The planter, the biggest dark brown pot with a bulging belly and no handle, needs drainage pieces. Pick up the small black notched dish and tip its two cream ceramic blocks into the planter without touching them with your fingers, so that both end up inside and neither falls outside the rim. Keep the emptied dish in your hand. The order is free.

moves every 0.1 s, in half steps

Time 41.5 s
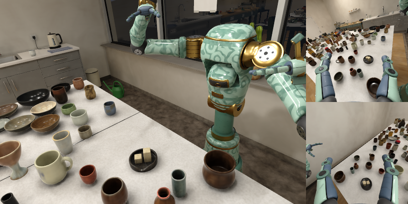C527 R493509422490524403401505512083t500451596i500549597e481547500 L556538358406518531535533588083t500550596i500451597e610587367

R502498502 L502498502t500499500i500501500
L490508506498498496500t500490500i500512500
L470520513496494492500t500488500
L450536521496490486500t500489500i500511500
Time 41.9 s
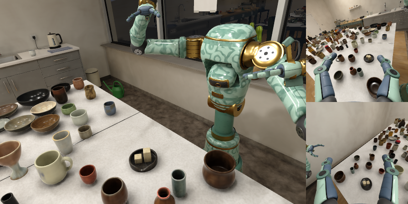C527 R493509422490524404401505512083t500451596i500549597e481547500 L551541359406522528534533588068t500540597i500461597e610588367

L431548529494488480500t500492499i500510499
L423556533492486476500t500493500i500511500
L423560535490484476500i500511500
L425562537490484476500t500495500i500512500e472506501
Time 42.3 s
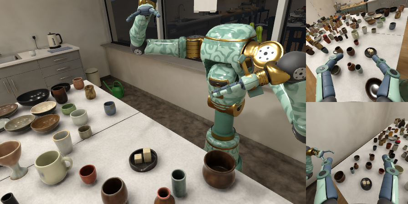C527 R493509422490524404401505512083t500451596i500549597e481547500 L537552365409537518531532590050t500532597i500471597e608589368

L425562539492484476500t500494500i500512500e460508501
L427564543492484476500t500493500i500505500e452506503
L429564543492484476500t500492500i500505500e446508505
L431564545490482476500t500492500i500503500e438508511
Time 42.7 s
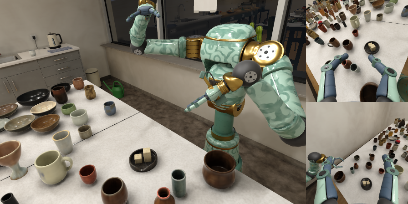C527 R493509422490524404401505512083t500450596i500549597e481547500 L521566373416554505526532591034t500525597i500480597e598591369

L433566547490482476500t500495499i500510498e432510517
L437568549491482474500t500481493i500529486e428510523
L437568549491482474500t500494499i500509498e425510529
L439568551491482474500t500500501i500493502e423504531
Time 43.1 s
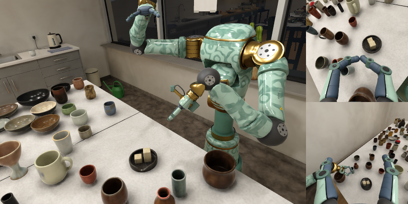C527 R493509422490524404401505512083t500450596i500549597e481547500 L507581383428569490520535592000t500510593i500500591e583593373

L441568555491480472500e428486521
L445568557489480472500e428470515
L449568557489480470500e426460517
L453568557489478470500e421458526
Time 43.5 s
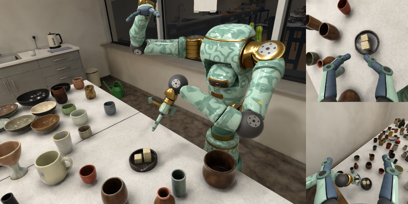C527 R493509422490524404401505512083t500450596i500549597e481547500 L494597394447581475514538591022t500517596i500484597e567588378

L457564555489478470500e419456538
L465556551489480474500e425458545
L475546544488482476500e437464547
L483536536492486482500e451472543
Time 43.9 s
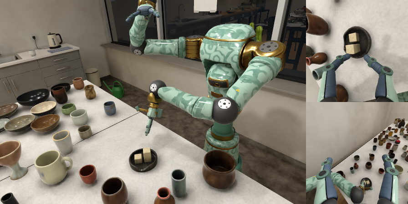C527 R493509423490524403401505512083t500450596i500549597e481547500 L486610406471587459508545589023t500517596i500484597e552579387

L489528530496492488500e465478533
L496518518498496494500e480486522
L500506508
hold
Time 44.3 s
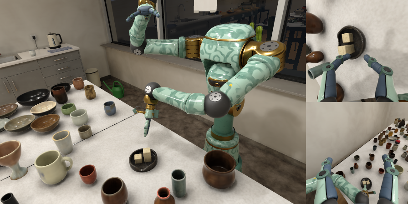C527 R493509422490524403401505512083t500450596i500549597e481547500 L484614409476587457507546589023t500517596i500484597e547576392

hold
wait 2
L504498498
L506498498
hold
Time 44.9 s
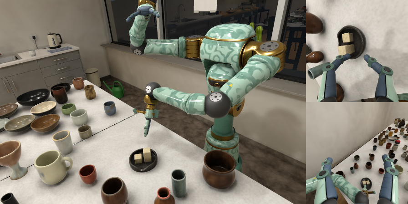C527 R493509422490524403401505512083t500450596i500549597e481547500 L484614409476587457507546589023t500517596i500484597e547576391

hold
L504500500
L502514496e498496500
L498532492500502500500e498496500
L494544488e500504504
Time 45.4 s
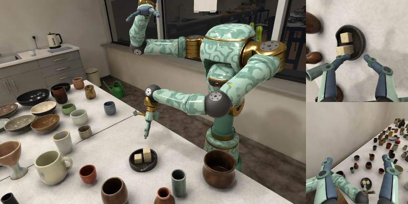C527 R493509423490524403401505512083t500450596i500549597e481547500 L484616408476587457507546589023t500517596i500484597e547576391

L492550488500502502500
L494548492
L496540494500502500500t500495500i500505500
L500532496
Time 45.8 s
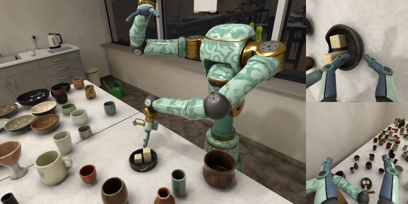C527 R493509422490524403401505512083t500450596i500549597e481547500 L482627406475587458509546589021t500516596i500484597e547579393

L502522498t500495500i500505500
L504510500t500495500i500505500
L504502500t500495500i500505500
Lt500495500i500505500
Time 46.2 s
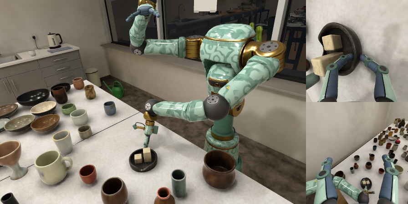C527 R493509422490524403401505512083t500450596i500549597e481547500 L482631406475587458509546589008t500509596i500490597e547580394

Li500505500
Lt500491495i500514493
Lt500477484i500532474
Lt500469470i500538451
Lt500469469i500537448
Lt500470470
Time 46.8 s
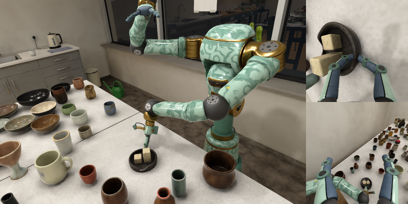C527 R493509422490524403401505512083t500450596i500549597e481547500 L482631406475587458509545589002t500505594i500492596e547581394

Lt500471472i500537447
Lt500472474
L502488500
L502478498
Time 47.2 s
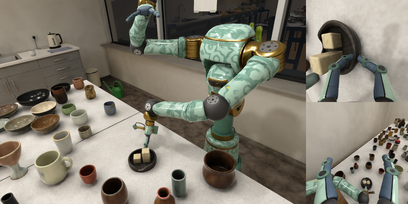C527 R493509422490524403401505512083t500450596i500549597e481547500 L482630406475587458509545589002t500505594i500492597e547580394

L504464498
L510450498500498502500
L518428498500494502500
L526414497502486502500
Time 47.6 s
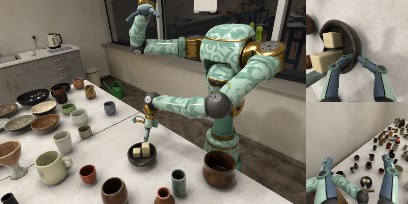C527 R493509422490524403401505512083t500450596i500549597e481547500 L483620405475587458507545589002t500505594i500492597e547576390

L538412495504478500500i500537445e503458472
L550422495506472500500e507452468
L558438491506466500500e511452466
L564452489506464500500e517454464
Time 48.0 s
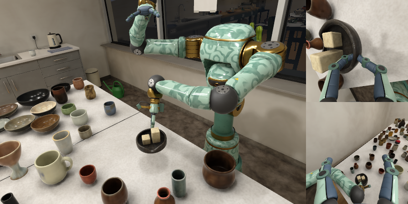C527 R493509422490524403401505512083t500450596i500549597e481547500 L493604404483589458489541591002t500505594i500492597e549567383

L570466487506466500500e523458462
L578476486506466500500e531456459
L586484484506468500500t500472475e539458457
L590490484506470498500e543454459
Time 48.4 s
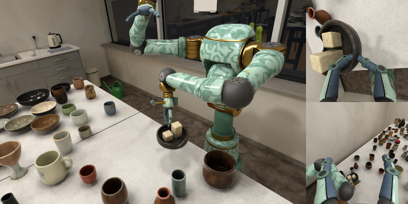C527 R493509422490524403401505512083t500450596i500549597e481547500 L509599401493591460467536587002t500505594i500492597e556557374

L582498488506476498500e543454463
L570502489504482498500e535460475
L554502491502488498500e528476481
L538500495500492500500
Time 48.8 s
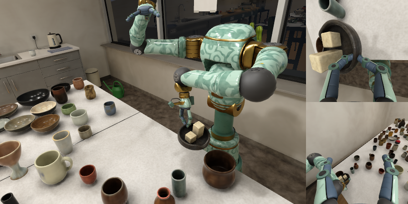C527 R493509422490524403401505512083t500450596i500549597e481547500 L524599398500593463455533583002t500505594i500492597e564549368

L522500498500496500500t500472476i500536444
hold
hold
hold
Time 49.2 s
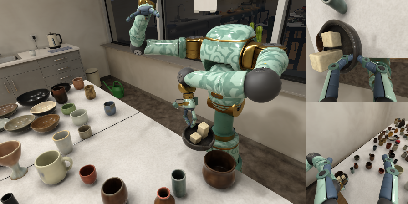C527 R493509422490524403401505512083t500450596i500549597e481547499 L526600398501593463453533582002t500505594i500492597e566550367

hold
L504492500504500502500
L504488498512498504500
L504484496516496508500
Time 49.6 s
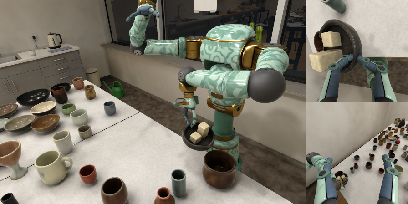C527 R493509422490524403401505512083t500450596i500549597e481547499 L526598398499595469452527583002t500505594i500492597e568550365

L506484494520494508500
L506484494520494508500t500473477i500536443
L506484494520492510500
L508484492520490510500
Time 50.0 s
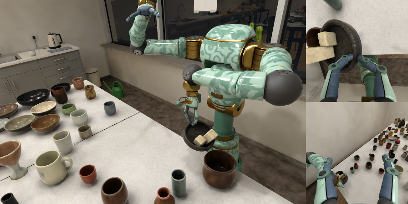C527 R493509422490524403401505512083t500450596i500549597e481547499 L526596397494598482447512584002t500505594i500492597e575550362

L508486492522490512500
L510484490522494514500
L512480486524496516500
L512478484528496519500t500473478i500535442
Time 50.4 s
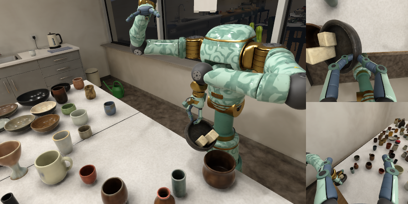C527 R493509422490524403401505512083t500450596i500549597e481547499 L528592394482598501442488581002t500505594i500492597e586552358

L512480484530498519500
L514482482530500519500
L514482480530498519500
L516484478530498519500
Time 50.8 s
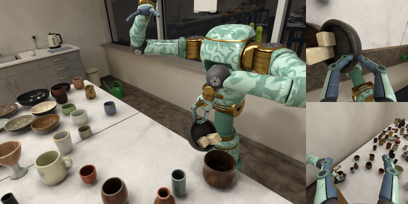C527 R493509422490524404401505512083t500450596i500549597e481547499 L530589391468592523444462574002t500505594i500492597e600555357

L516486478530500519500
L516488478530500519500
L514490478530500519500
L514492478530500519500t500474479i500535441
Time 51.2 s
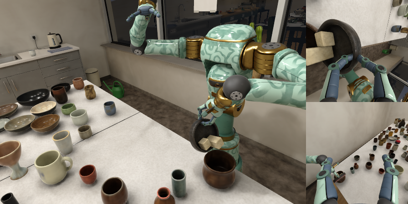C527 R493509422490524404401505512083t500450596i500549597e481547499 L533587386457581540450442565002t500504594i500492597e613557358

L516494478530500517500
L516496478528500517500
L514498480526500517500
L514498482526500515500
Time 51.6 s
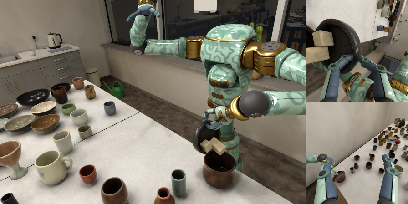C527 R493509422490524404401505512083t500450596i500549597e481547499 L536586382448565556459424550001t500504594i500492596e621559360

L514498484526500515500
L512500486522500514500
L510500488518500510500
L506498494510500506500i500535445
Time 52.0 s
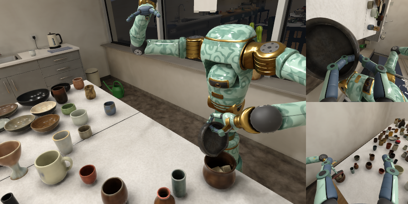C527 R493509422490524404401505512083t500450596i500549597e481547499 L538586378442549565467413537001t500505595i500493593e625561361

Lt500472476i500535448
hold
hold
hold
hold
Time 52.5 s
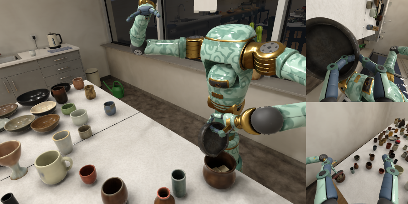C527 R493509422490524404401505512083t500450596i500549597e481547499 L538586378442548566468412535001t500506595i500493593e625561361

L500498506
Lt500472475i500535449
hold
hold
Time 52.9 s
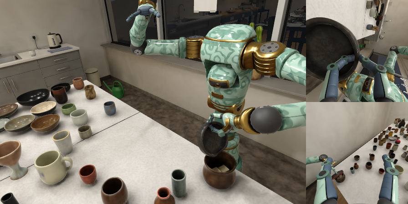C527 R493509422490524404401505512083t500450596i500549597e481547499 L538586379442548566468412535001t500505595i500493593e625561361

L500492506492498494500e498490498
L500486510482494488500e500484498
L502484514474490483500i500536450e500482498
L502484518470488481500e494482496
